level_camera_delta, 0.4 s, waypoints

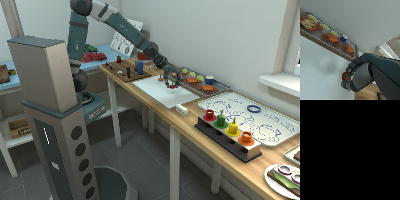R 99 522 1155, 0 100 0, 98 0 20, 27, tips 15 25 125, 24 67 125, 6 67 126. Base. Camera 605, -2 46 89, 100 4 0

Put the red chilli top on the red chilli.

R572477345499535500485t500505499i500499500m500497499 B500500500
